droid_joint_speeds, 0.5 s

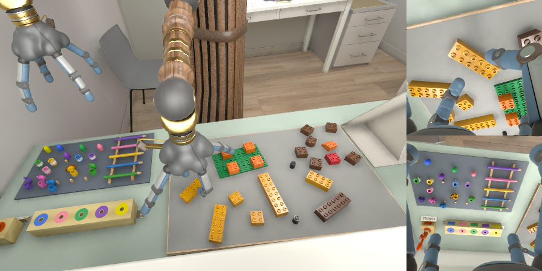R joints 36 43 -88 100 43 -99 -30, 585 -40 269, 0 0 -100, 0 100 0, 195, tips 0 -110 179, 109 0 179, 0 109 179, -109 0 179. L joints -45 21 84 82 -21 -84 35, 565 386 69, 0 0 -100, -31 -95 0, 54, tips 0 37 179, 146 0 157, 0 -37 179, -146 0 157. Torso joints 612. Base. Camera 807 642 595, -55 -45 -71, -56 82 -9

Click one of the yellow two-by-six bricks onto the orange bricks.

[0.00, 0.00, 0.00, 0.00, 0.00, 0.00, 0.00, 0.00, 0.000, 0.000, 0.000, 0.000, 0.000, 0.000, 0.000, 0.000, 0.000, 0.000, 0.000, 0.000, 0.06, -0.01, -0.03, -0.14, 0.00, 0.12, 0.02, 0.81, 0.000, -0.017, 0.000, 0.000, 0.000, 0.000, 0.000, 0.016, 0.000, 0.000, 0.000, 0.000, 0.000, 0.000, 0.000, 0.000]
